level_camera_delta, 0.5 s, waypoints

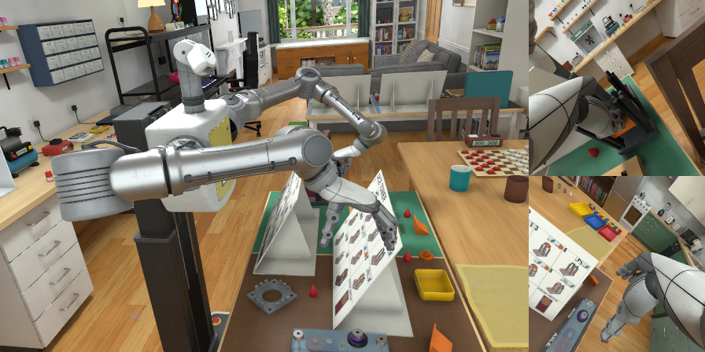R 144 439 651, 0 100 0, 100 0 -8, 104, tips 9 -10 133, 25 112 135, 6 113 135, -11 113 131. L 247 665 1445, -15 99 2, 98 16 -14, 0, tips 17 -42 134, 25 -58 136, 7 -58 135, -11 -47 60. Base. Camera 769, -3 40 91, 100 8 0

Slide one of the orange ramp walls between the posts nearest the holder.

Rm500500500 L500537500500500499501t496485495i498509497m499506497r500500500 B500500500
